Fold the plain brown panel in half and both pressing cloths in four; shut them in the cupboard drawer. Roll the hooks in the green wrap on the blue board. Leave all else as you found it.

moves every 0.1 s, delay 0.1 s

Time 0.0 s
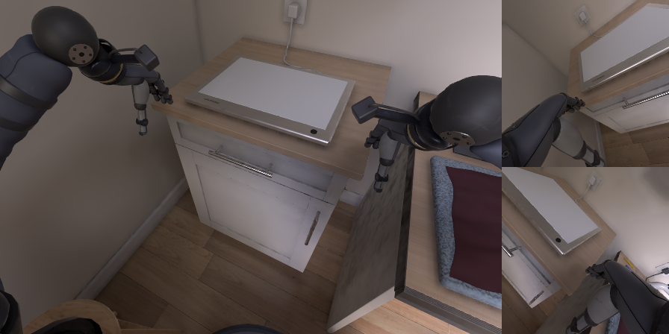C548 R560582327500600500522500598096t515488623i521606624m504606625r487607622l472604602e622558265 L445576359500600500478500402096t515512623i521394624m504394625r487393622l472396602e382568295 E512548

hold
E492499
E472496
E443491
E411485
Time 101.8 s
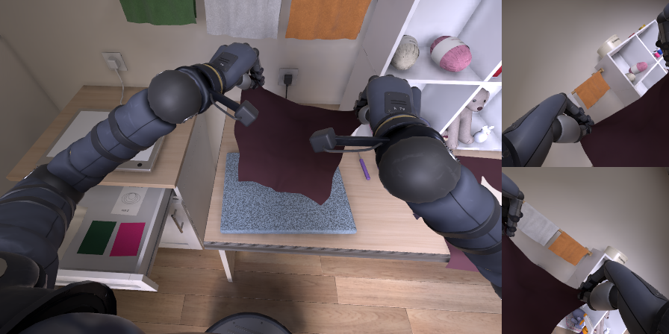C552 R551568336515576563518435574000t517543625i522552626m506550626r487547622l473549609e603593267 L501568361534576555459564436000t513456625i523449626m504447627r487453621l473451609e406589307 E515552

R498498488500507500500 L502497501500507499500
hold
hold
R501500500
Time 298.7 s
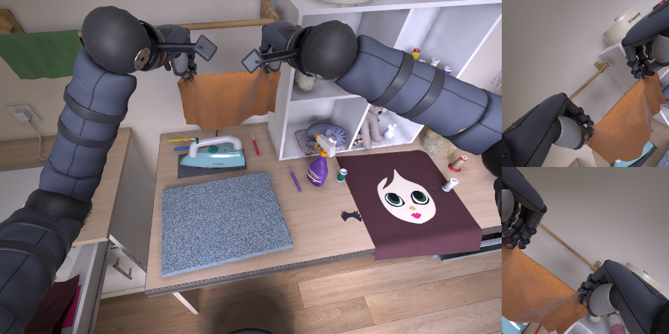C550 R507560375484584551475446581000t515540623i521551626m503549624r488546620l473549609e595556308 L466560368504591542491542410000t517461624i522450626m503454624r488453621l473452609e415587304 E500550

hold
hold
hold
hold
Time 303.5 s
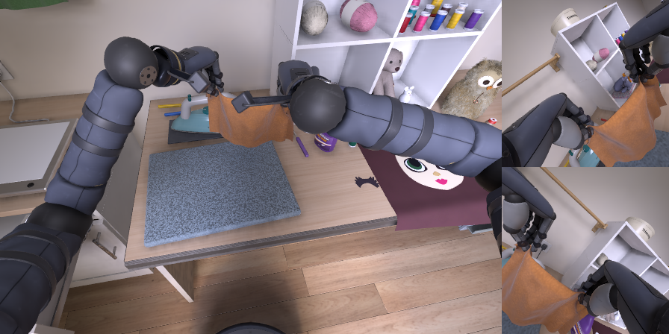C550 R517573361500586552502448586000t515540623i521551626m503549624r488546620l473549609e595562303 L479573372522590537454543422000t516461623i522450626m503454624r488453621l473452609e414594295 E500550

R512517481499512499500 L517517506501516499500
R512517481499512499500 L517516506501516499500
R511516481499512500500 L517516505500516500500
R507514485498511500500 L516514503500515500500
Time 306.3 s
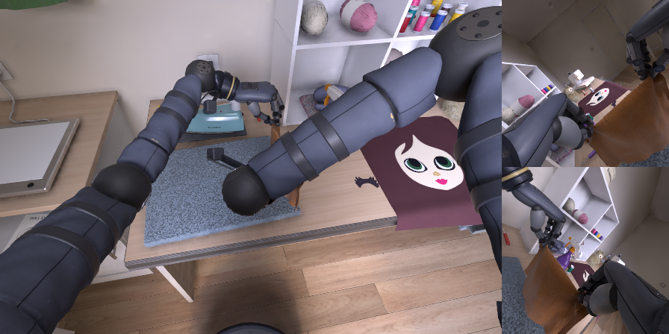C550 R524600334531588535558453566000t515540623i521552626m503549624r488546620l473549609e560527312 L515600375547588501412547499000t515461623i522450626m503453625r488453621l473452609e441583307 E500550

hold
hold
R498507498 L498507497
R496513495 L496514495
R495516494e489512503 L494517494
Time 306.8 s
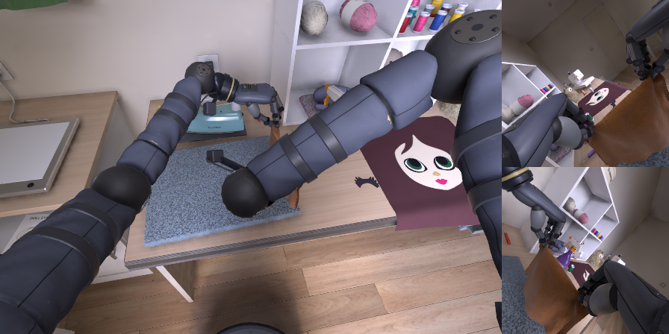C550 R523602333531588535558453566000t515540623i521552626m503549624r488546620l473549609e559527313 L514602375547588501412547499000t515461623i522450626m503453625r488453621l473452609e441584307 E500550

R494515494e487509502 L494515495
R491511494e487507502 L491511495
R487506496499500501500e487505501 L488506495499500501500
R485504497e486503500 L485503496
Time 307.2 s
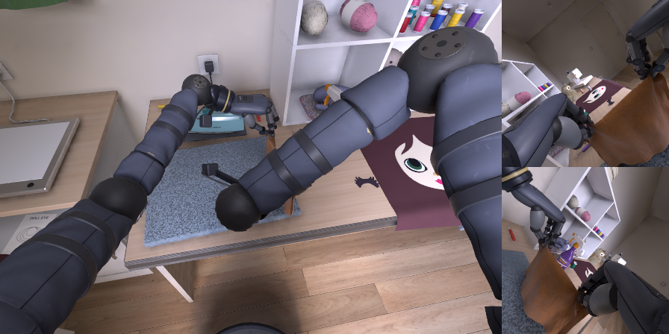C550 R520607331531588535558453566000t515540623i521552626m503549624r488546620l473549609e554532313 L511607372547588501412547499000t515461623i522450626m503453625r488453621l473452609e438589304 E500550

R485503496499500501500e487504500 L485503497500500501500
R485503496e487504500 L485503497500500501500
R485503497499500501500e488503500 L485503497500500502500
R486503497e486503499 L486503496
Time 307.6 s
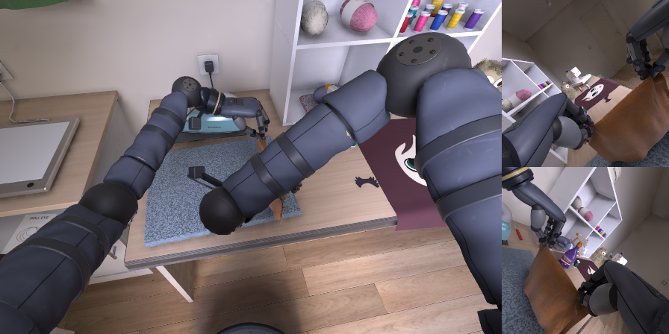C550 R514608330530589534559455567000t515540623i521552626m503549624r488546620l473549609e549533314 L505608371545589501411545499000t515461623i522450626m503453625r488453621l473452609e434591303 E500550

R486503496499500501500 L486503496
R486506496498500501500 L486506496500500502500
R485508497498500502500 L486508497500500503500
R485509497498500502500 L485509497500500503500
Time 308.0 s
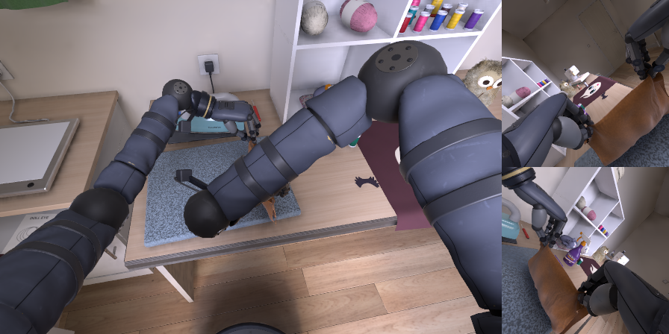C550 R508611328529590532560457568000t515540623i521552626m503549624r488546620l473549609e543535313 L498611370543590501410543499000t515461623i522450626m503453625r488453621l473452609e429593301 E500550

R486509497498500502500 L486509496500501502500
R486509497498500502500e493512500 L485509496500500502500
R485508497499500502500e493514500 L486509497499500503500
R485509496499500502500e493514500 L486509497499500503500
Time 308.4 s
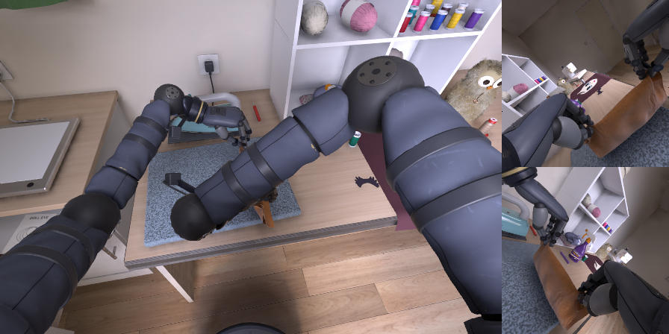C550 R501614327526592529561461569000t515540623i521552626m503549624r488546620l473549609e539539313 L492615368540592501408540499000t515461623i522450626m503453625r488453621l473452609e425594299 E500550

R486509497498500502500e492512499 L486509497500500503500
R488510497e493512499 L487510496
R489511497498500501500e493513499 L489511497500500502500
R489512497e493513498 L489511498500500502500e497501498
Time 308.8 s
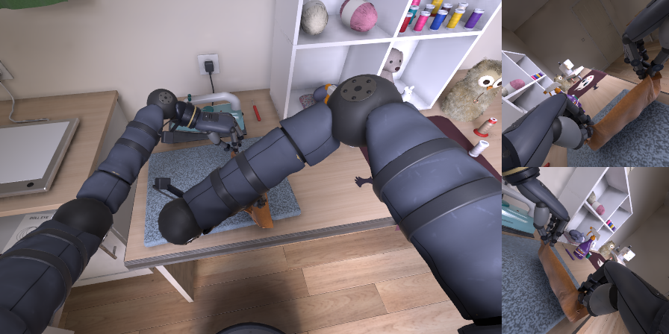C550 R495619325524593527562464570000t515540623i521552626m503549624r488546620l473549609e536545313 L486619367536593500407536499000t515461623i522450626m503453625r488453621l473452609e422595297 E500550

R489512498499500502500e493514498 L490512497500500502500e494503496
R490512497e494514498 L490512497
R490511497499500501500e495513498 L490512497500500501500
R494507499 L493507499
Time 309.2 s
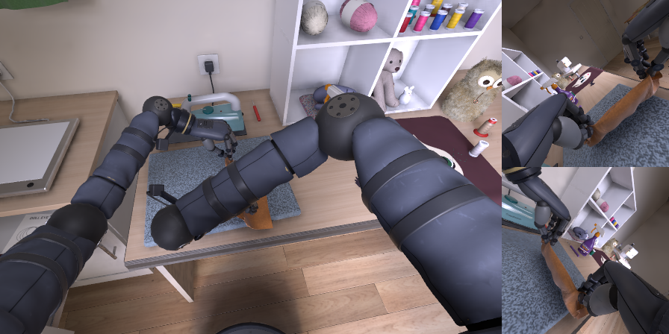C550 R491624324523594526562466570000t515540623i521552626m503549624r488546620l473549609e533551312 L482624366534594500406534499000t515461623i522450626m503453625r488453621l473452609e419597295 E500550

L498502500500500501500
hold
hold
hold
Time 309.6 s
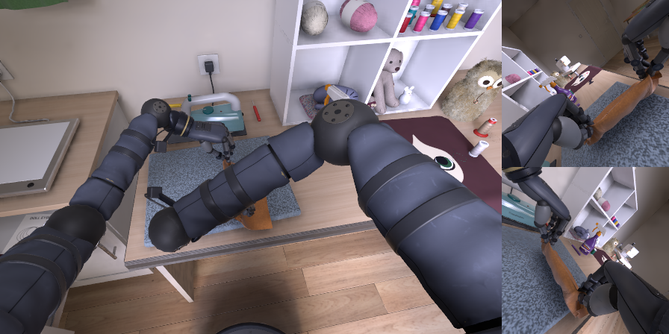C550 R490625324522594525563466570000t515540623i521552626m503549624r488546620l473549609e532554312 L480625366533594500406533499000t515461623i522450626m503453625r488453621l473452609e419597295 E500550

hold
R495504499499500501500 L496505498
R491509498e494512497 L491510497500500501500
R489512497499500501500e493518496 L489512497500500502500
R489512497499500501500e494517496 L489512498500500502500
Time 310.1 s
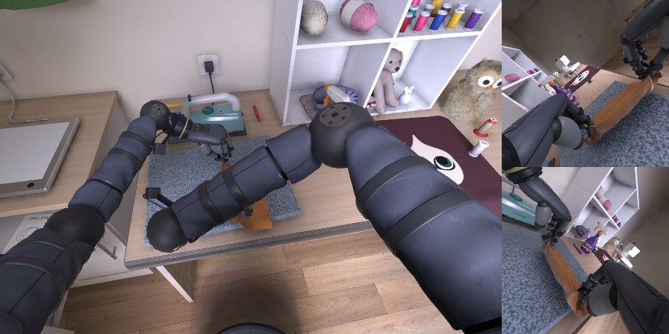C550 R488627324521595524563468571000t515540623i521552626m503549624r488546620l473549609e530556311 L479628365533595500405533499000t515461623i522450626m503453625r488453621l473452609e418598294 E500550

R491513497499500502500m501493497e495517496 L490513498500500502500
R492513498499500502500e497516496 L492513498500500502500
R492513498498499501500e498516496 L493513498500500502500
R492513498498499501500e497518495 L493513498500500502500
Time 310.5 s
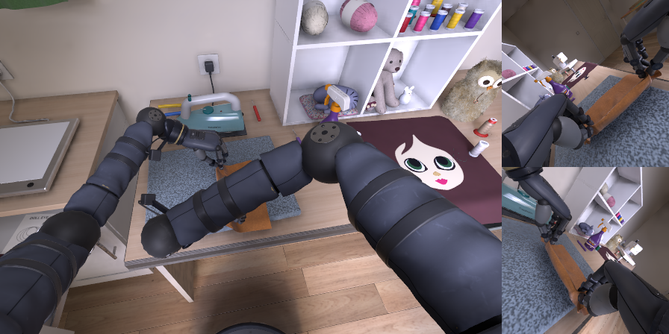C550 R484633323520595523564470571000t515540623i521552626m503548624r488546620l473549609e529563310 L474633364530595500405530499000t515461623i522450626m503453625r488453621l473452609e416599292 E500550

R493513498499500501500i498481492e498518495 L492513498500500502500
R493513498499500502500e498517495 L492513498500500502500
R492513498499500502500t503525489e498518494 L492514498500500502500
R492512498499500501500e498517493 L493512498t503475489l500499500
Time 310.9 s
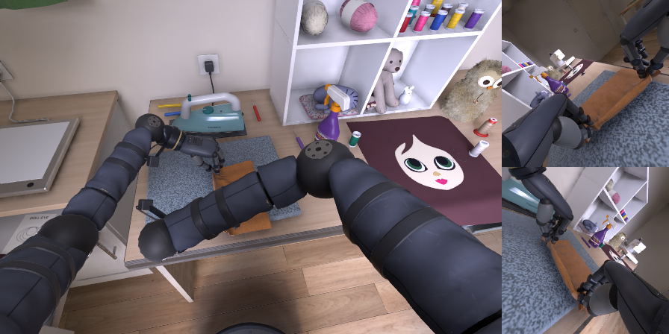C550 R480639322518596520564473572000t516540623i523551626m503548624r488546620l473549609e528572307 L471639363527596500404527499000t515461623i522450626m503453625r488453621l473452609e415600291 E500550

R495507499t502519492i497487494m501498498r500503500l499503500 L494507499500500501500t502481493i497513495m501503498r500497500l499497500
R497502499t500507498i498499499m501503500r499507501l500505500 L496502499t501492498i498503498m501496500r500494500l498494500
R497500499t499493501i499511501m500512501r499514501l499513501 L497500500t500506501i499490500m501487501r500490500l499487500
R497499499t500495502i499504499m501508501r499508501l500507500 L498498500t500502501i501493500m501493500r500493500l500494500
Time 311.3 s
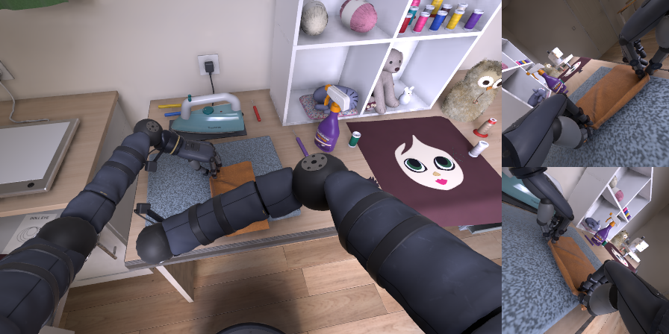C550 R478642322518596520564474572000t515541623i522553626m503550624r488549620l472552609e527575306 L468642363526597500403526499000t515460624i521448626m503451625r488450621l472449609e415600290 E500550

R498496500500499500500t500486501i499511498m501514500r500512501l501508500 L497496500t500512501i500487499m501487500r500488500l501490500
R499494500501497500500t500496501i500503499m501504500r500503500l500504499 L497494499t500505501i500496500m500496500r500495500l501496500
R500494500501496500500t500491500i500509500m500509500r500509500l500508500 L498494499t500510500i500492500m500490500r500489500l500492500
R501494499501496499500t500497500i500503500m500503500r500504500l500507500 L498493499t500503500i500499500m500497500r500496500l500496500
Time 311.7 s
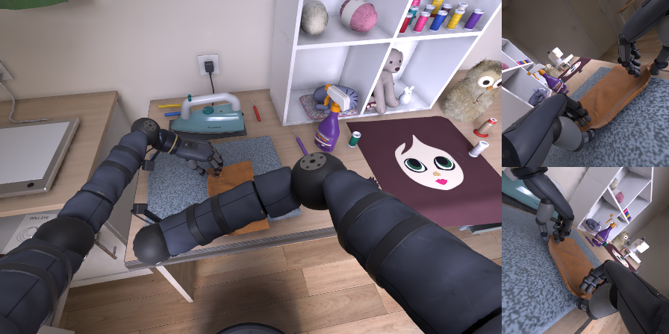C550 R477640321517596520562473573016t515531624i521563625m504563625r487562622l473562609e526574306 L467641363526597500403526499016t515468625i521437625m504438625r488438621l472437609e414600290 E500550

R505489499503493498500t500494500i500506500m500506500r500507500l500508500e503486506 L496489497500497498500t500506500i500495500m500494500r500493500l500492500
R510485499504489497500t500497500i500503500m500502500r500503500l500504500e507479509 L495485496500495497500t500502500i500498500m500498500r500498500l500496500
R512482499505487497500t500496500i500504500m500503500r500504500l500504500e511478510 L494484494500494496500t500504500i500496500m500496500r500496500l500495500
R513482498505487497500t500497500i500503500m500503500l500503500e512479509 L495483494500494496500m500498500r500498500l500498500
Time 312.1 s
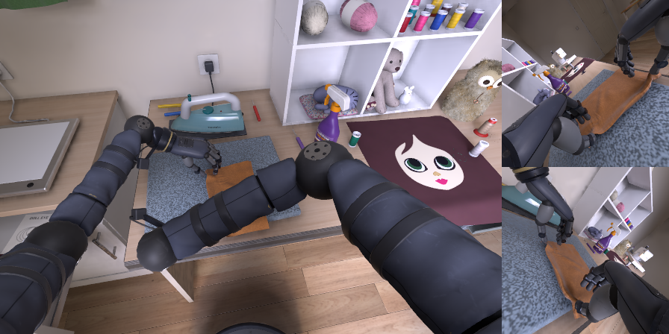C550 R479636321517595526553469579027t515526625i521568625m504568625r487569621l473571609e528568308 L466636362528596501404528496027t515474625i521432626m504432625r488431621l472430609e410601288 E500550

R513482498506487497500t500497500r500502500 L495484494500494496500t500503500i500497500m500497500r500497500l500497500
R512484499505488497500 L495485495501494496500
R507490500503492498500 L497491497
R503497500 L499496499500499499500t500501500
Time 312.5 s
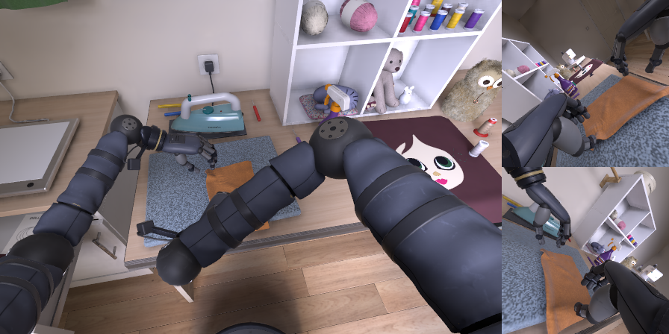C550 R484628321515592536536461585033t515523625i521571625m504571625r487571622l473574609e533560311 L463629359533594505407533487033t515477625i521429626m504429625r488428621l472426609e405603282 E500550

hold
hold
hold
hold
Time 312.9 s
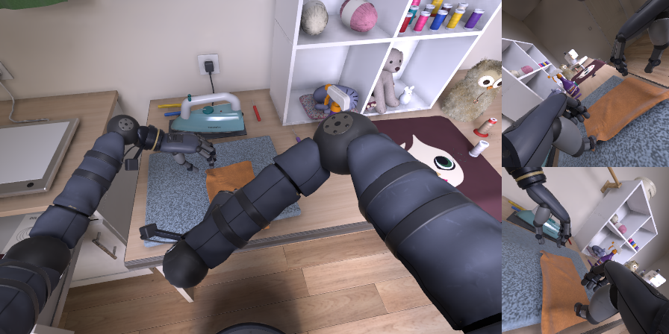C550 R485627321515591538533460585034t515522625i521571625m504571625r487572622l473574609e534559312 L463628359534594505407534486034t515477625i521429626m504428625r487428621l472426609e405603282 E500550

R506499498503494499500i500501500m500501500r500501500l500501500e507499502 L497498491501494498500
R512498497505487499500t500499500r500502500l500502500e517500504 L493496481501489496500t500501500i500499500
R515497496506484499500i500501500e521501504 L491495475501487496500
R515497495506484499500t500498500i500501500m500501500e522500504 L492494476501487496500m500499500r500499500l500499500
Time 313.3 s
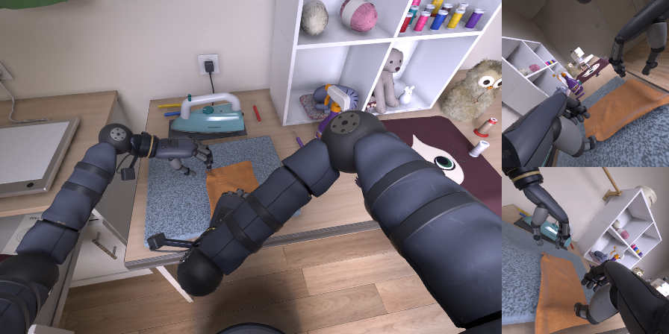C550 R488627320511589543523455587035t515522625i521572625m504572625r487573622l473575609e537559312 L461627354536593510410538477034t515478625i521428626m504428625r487428621l472426609e401605275 E500550

R515498496506485499500i500501500e521500503 L492494477501487495500
R514498497506485499500i500501500m500501500r500501500l500501500e522501502 L493495477502487495500t500501500i500499500m500499500l500499500
R512499496506487499500i500501500m500501500e520504501 L497498475503486495500
R511501494506489500500t500499500i500501500m500501500r500501500l500501500e518508500 L503500474503486496500t501502500m500499500r500499500l500499500
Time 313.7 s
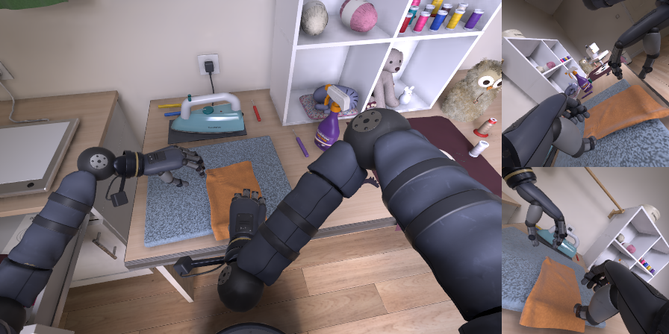C550 R493626319501585553502447585037t515520625i521573625m504573625r487574622l473576609e547559314 L458625344540590520419544461036t514478625i521427626m504427625r487427621l472425609e393609258 E500550

R510502493506490501500i500501500m500501500l500501500e518509500 L506500473503486496500
R510502494506490502500t500498500i500501500m500501500r500501500l500501500e517508499 L507500474504486496500i500499500m500499500r500499500l500498500
R509502494506490502500i500501500m500501500l500501500e518509498 L507501474504487496500t500501500m500499500r500499500l500499500
R509502493506489501500i500501500m500501500r500502500l500501500e519508498 L507501474504487495500i500499500m500499500r500499500l500499500
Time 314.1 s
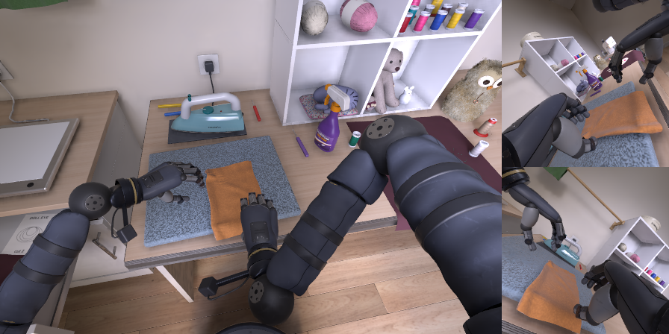C550 R497626317491580560490440579040t515519625i521574625m504574625r487575622l473577609e554562314 L461624334539586533432551448039t515480625i521427626m504426625r487426621l472424609e391612240 E500550

R510502494506490501500i500501500m500501500l500501500e519506498 L507501473503486495500i500499500
R510502494506490501500t500499500i500501500m500501500l500502500e519506497 L507501473503486496500t500501500i500499500m500499500r500499500l500499500
R509502494506490501500i500501500m500501500l500501500e521507496 L507500474504486496500r500499500
R509503494506490502500t500498500i500501500m500501500l500501500e522508495 L507501475504486496500t500502500i500499500m500499500r500499500l500499500
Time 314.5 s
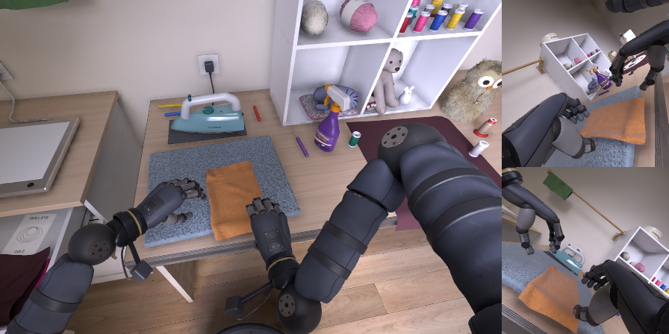C550 R501627314481574564480433571042t515518625i521576625m504576625r487577622l473579609e562565313 L463625323537581545447558438040t515481625i521425626m504425626r487425621l472423609e398617220 E500550

R507505495507492503500e522514493 L509506480506487496500t500501500r500499500l500499500
R505509496507494503500i500501500m500501500r500501500e522521490 L512511486508488496500t500501500i500499500m500499500r500499500l500499500
R504511497507495503500e522523488 L514514489510489496500
R504511497507495504500i500501500m500501500l500501500e521523486 L515515489510489497500t500501500i500499500m500499500r500499500l500499500
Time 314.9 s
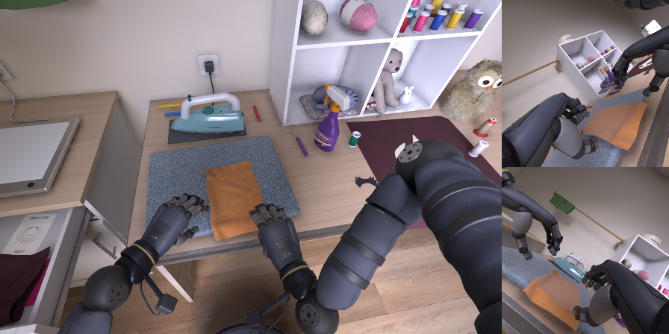C550 R503629313471566569475425561045t514517624i521577625m504577625r487577622l473579609e572571310 L467627316532574560464568436043t515482625i521424626m504424626r487424621l472422609e415618200 E500550

R504511496508496504500e519522486 L515515489509489497500
R504511496508496503500t501499500i500501500m500501500r500501500e516520486 L515514489509489496500t500501500m500499500r500499500l500499500
R504511496507495503500e514516488 L515514489510488496500
R504511496507495504500i500501500l500501500e512515489 L515514489510488496500t500501500i500499500l500499500
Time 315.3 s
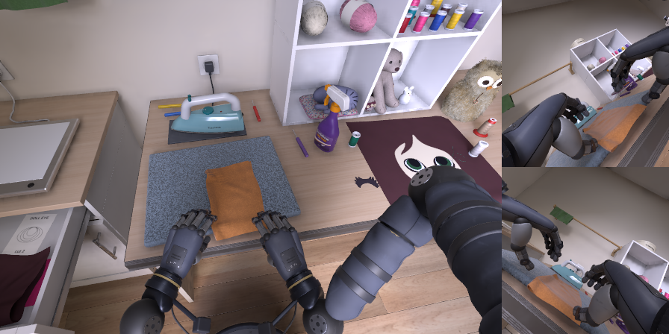C550 R504634311463557574475418551046t515516624i521577625m504578625r487578622l473580609e579581304 L473633311525562574478578442044t515483625i521424626m504423626r487423621l473421609e425616189 E500550

R504511497507495504500t500499500e510514489 L515514489510489496500
R504510497506496503500e508512490 L514513490509490496500
R502506498504497502500e504507494 L508508494505493498500
L502502498502497499500
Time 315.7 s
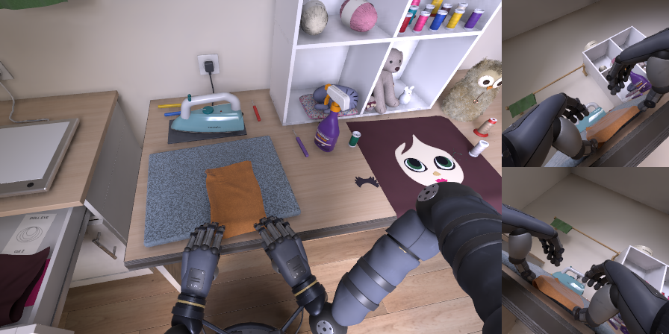C550 R506638310455547576476412541047t515515625i521578625m504578625r487578622l473581609e584587299 L479638307514550585491586450045t515483625i521423626m504423626r487423621l473420609e433615186 E500550

hold
hold
hold
hold
R506501506498496499500t500501500i500499500m500499500l500499500e514490499 L496501502498505501500i500501500l500501500
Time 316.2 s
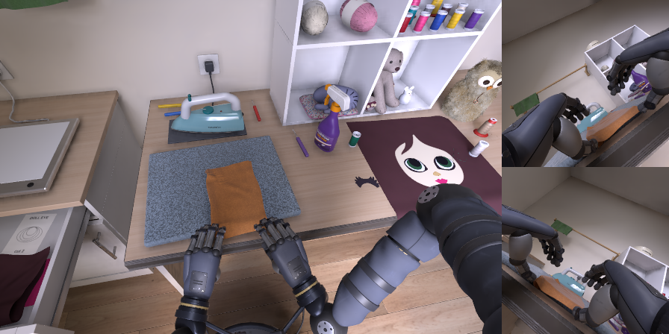C550 R506638310455547576476412540047t515515625i521578625m504578625r487578622l473581609e584587299 L479638307514550586492587451045t515483625i521423626m504423626r487423621l473420609e433615186 E500550

R512502513496491497500i499500500r501499500l500498500e527479498 L490502505496509501500t500499500m500501500r500501500
R515502517495489496500t500506500i500498500e532474496 L488502506495511501500
R515503517495489496500t500502500i500498500m500498500r500498500l500498500e530475495 L488501506495511501500i500502500l500501500
R515503516495489496500t500506499i500497500e527476494 L488501506496511502500t500499500i500501500m500501500r500501500
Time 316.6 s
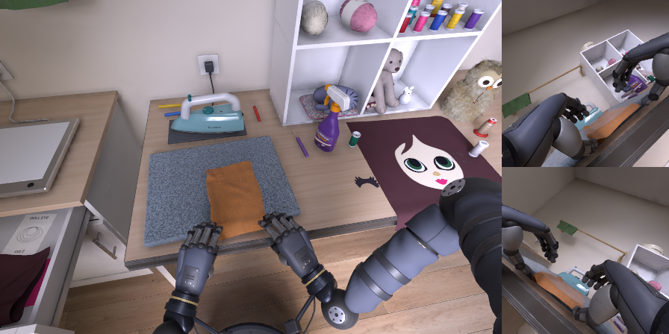C550 R509639314449552569469415541045t515517625i521578625m504577625r488577622l473579609e593580298 L476639308522554581486584448044t515483625i521424626m504424626r487423621l473421609e424616189 E500550

R514503515495489496500t500499500i500499500e523477494 L489502505496511502500
R508504513496491497500e514484496 L493504507496509501500
R501506511497492497500e505492499 L498507508496508501500
R497507510497493497500t500499500e502495500 L500508509497507501500
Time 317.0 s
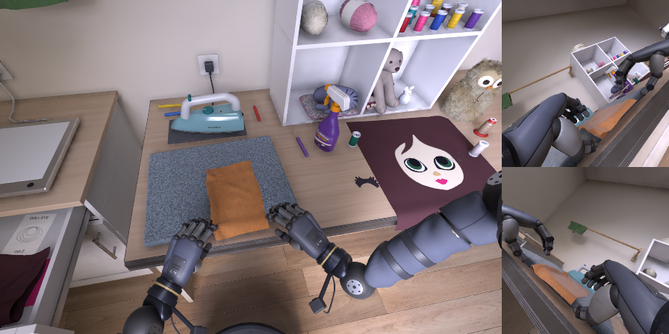C550 R514640320443559557458419541041t515519624i521575625m504575625r487576622l473578609e602571296 L472640311533559573475581446043t515482625i521425626m504425626r487424621l473422609e409615197 E500550

R496507509497494498500e500497501 L500507509497506502500
R494505507499496499500e500501500 L502504509498504501500
R492502506e499504500 L505503509
R491501505e499506499 L506501509
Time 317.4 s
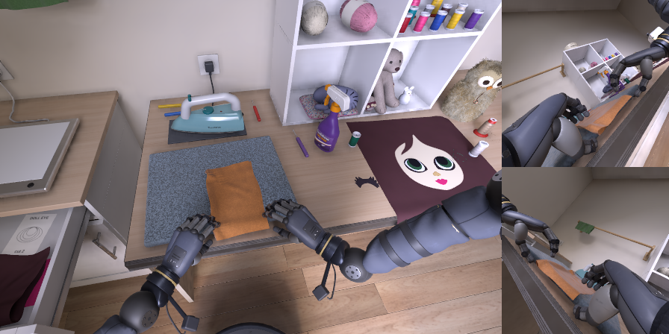C550 R512643323440563549452422540042t515518624i521575625m504575625r487576622l473578609e602571296 L473643314538563568469578445042t515482625i521425626m504425626r487424621l473422609e403615205 E500550

R491500506e498506499 L507500508
L504500505
hold
R500500500
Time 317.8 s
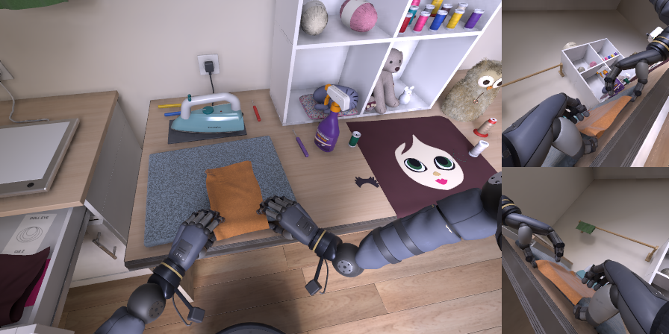C550 R509644325440563549452422540042t515518624i521575625m504575625r487576622l473578609e602573295 L475644318538563568469578445042t515482625i521425626m504425626r487424621l473422609e405617208 E500550

hold
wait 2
R496500499 L504500501
R492500499e501506497 L507500502
R491500499e501508496 L508500503
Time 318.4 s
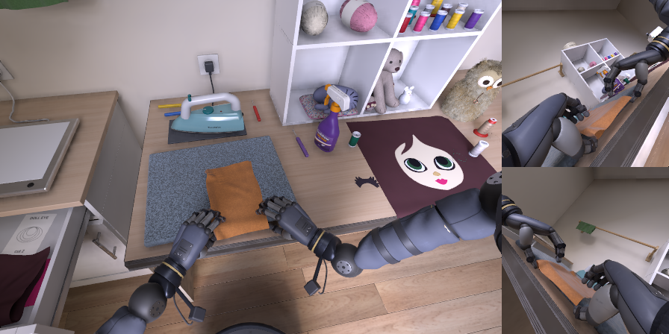C550 R508644325440563550452422540042t515518624i521575625m504575625r487576622l473578609e601573296 L476644318538563568469578445042t515482625i521425626m504425626r487424621l473422609e406618208 E500550

R492500499e501507496 L508500503
R491500499e500507497 L508500503
R491500500e500507497 L508500503
R491500499e500507497 L508499502
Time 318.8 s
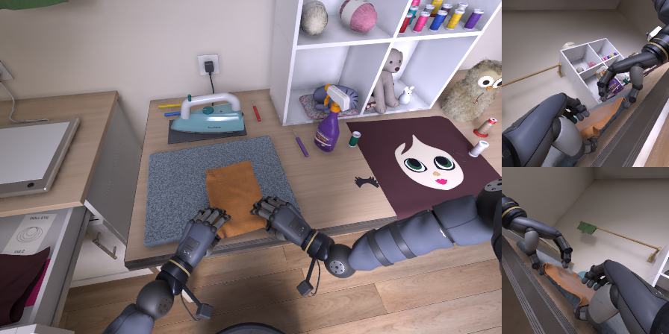C550 R504644325440563550452422540042t515519624i521575625m504575625r487576622l473578609e601576294 L479644319538563568469578445042t515482624i521425626m504425626r487424621l473422609e410620208 E500550

R492500499e500508496 L507499502
R494499498500502501500e501510494 L505497502502498500500
R497497499502504502500e501511493 L503495501503496499500
R499497498502505503500 L502493500503495498500
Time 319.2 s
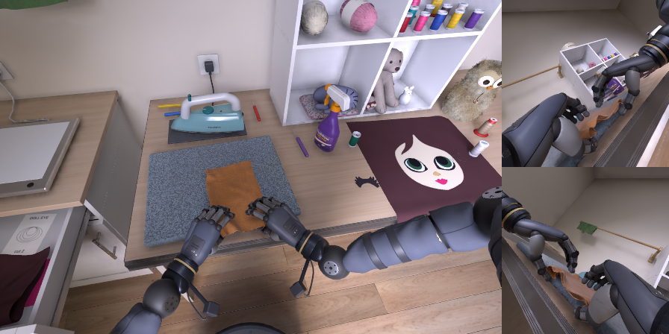C550 R501643324440562551453422541042t515518624i521575625m504575625r487576622l473578609e602580292 L482643320537562569470579446042t515482625i521425626m504425626r487424621l473422609e414621208 E500550

R499497499502505503500e501512492 L501493501503495498500t500499500l500501500
R498497499502505502500 L500493503503495499500
R498497499502505501500 L499493504502495499500i500502500m500501500r500503500l500503500
R499496499502506502500 L499493505502494499500i500501500r500501500l500501500
